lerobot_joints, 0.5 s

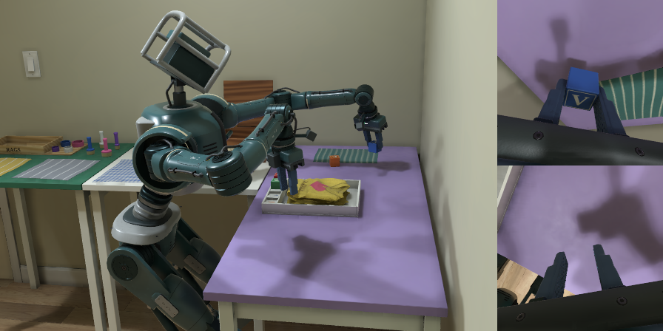R joints 99 46 -79 124 102 -95 35, 365 -132 936, 8 9 -99, 70 -71 -1, 35. L joints 91 51 -84 59 69 -87 -117, 597 499 880, 19 29 -94, -83 56 0, 35. Torso joints 264. Base. Camera 582 -1645 1497, -20 93 -31, 98 20 -5
{"right_j1.pos": 99.2, "right_j2.pos": 45.8, "right_j3.pos": -78.8, "right_j4.pos": 123.6, "right_j5.pos": 101.6, "right_j6.pos": -94.8, "right_j7.pos": 35.0, "right_grip.pos": 32, "left_j1.pos": 91.0, "left_j2.pos": 51.4, "left_j3.pos": -84.1, "left_j4.pos": 59.0, "left_j5.pos": 69.0, "left_j6.pos": -87.0, "left_j7.pos": -116.9, "left_grip.pos": 32, "t1.pos": 264.2, "forward.pos": 0.0, "left.pos": 0.0, "turn_left.pos": 0.0}

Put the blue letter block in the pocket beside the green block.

{"right_j1.pos": 99.2, "right_j2.pos": 45.8, "right_j3.pos": -78.8, "right_j4.pos": 123.6, "right_j5.pos": 101.6, "right_j6.pos": -94.8, "right_j7.pos": 35.0, "right_grip.pos": 32, "left_j1.pos": 91.7, "left_j2.pos": 54.4, "left_j3.pos": -82.9, "left_j4.pos": 75.9, "left_j5.pos": 68.6, "left_j6.pos": -99.5, "left_j7.pos": -89.1, "left_grip.pos": 0, "t1.pos": 264.2, "forward.pos": 0.0, "left.pos": -0.3, "turn_left.pos": 0.0}
